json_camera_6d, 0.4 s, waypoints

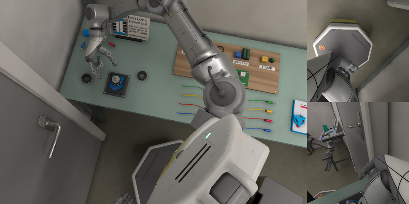R -204 -140 1075, 49 69 53, -74 65 -17, 46, tips 11 7 134, 16 92 136, 7 47 80, -11 43 71. L -134 429 1115, 63 -75 21, -12 -36 -92, 104, tips 9 10 133, 25 -112 135, 6 -113 135, -11 -113 131. Base. Camera 1920, 1 -28 -96
{"right": {"position": [-0.204, -0.140, 1.075], "rotation": [0.465, 0.309, -0.829, -0.740, 0.650, -0.174], "gripper": 0.046, "thumb": [0.011, 0.007, 0.134], "index": [0.016, 0.092, 0.136], "middle": [0.007, 0.047, 0.080], "ring": [-0.011, 0.043, 0.071]}, "left": {"position": [-0.134, 0.429, 1.115], "rotation": [-0.770, -0.552, 0.321, -0.125, -0.362, -0.924], "gripper": 0.104, "thumb": [0.009, 0.010, 0.133], "index": [0.025, -0.112, 0.135], "middle": [0.006, -0.113, 0.135], "ring": [-0.011, -0.113, 0.131]}, "base": [0.000, 0.000, 0.000]}

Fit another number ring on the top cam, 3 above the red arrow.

{"right": {"position": [-0.155, -0.150, 1.090], "rotation": [0.186, 0.443, -0.877, -0.959, 0.277, -0.064], "gripper": 0.045, "thumb": [0.011, 0.008, 0.134], "index": [0.016, 0.093, 0.136], "middle": [0.007, 0.047, 0.079], "ring": [-0.011, 0.043, 0.071]}, "left": {"position": [-0.134, 0.428, 1.115], "rotation": [-0.770, -0.552, 0.321, -0.124, -0.364, -0.923], "gripper": 0.104, "thumb": [0.009, 0.010, 0.133], "index": [0.025, -0.112, 0.135], "middle": [0.007, -0.113, 0.135], "ring": [-0.011, -0.113, 0.131]}, "base": [0.000, 0.000, 0.000]}
